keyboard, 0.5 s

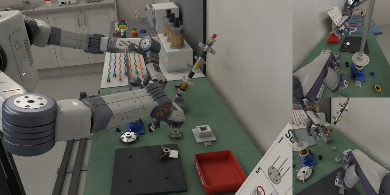R 9 504 824, -28 89 35, 77 -1 64, 14, tips 18 26 107, 18 67 108, 6 43 74, -10 40 66, -21 39 59. L -38 503 1049, -37 89 -26, -57 0 82, 13, tips 18 -27 107, 17 -67 108, 6 -44 74, -10 -40 66, -22 -39 59. Camera 612, -4 43 90, 100 9 0

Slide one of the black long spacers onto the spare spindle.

R> d19 f34 s37 e4 x1 L> d21 f43 s60 e8
